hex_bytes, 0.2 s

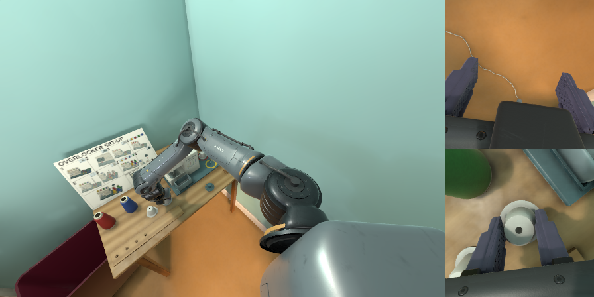R -318 766 404, -8 94 33, 97 0 23, 36. L -302 793 -54, 0 100 0, 7 0 100, 94. Base. Head -86 44. Camera 803, 0 69 72, 100 0 0

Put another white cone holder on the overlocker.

8387FF767800800800FF9800800800800800800000800800800800800
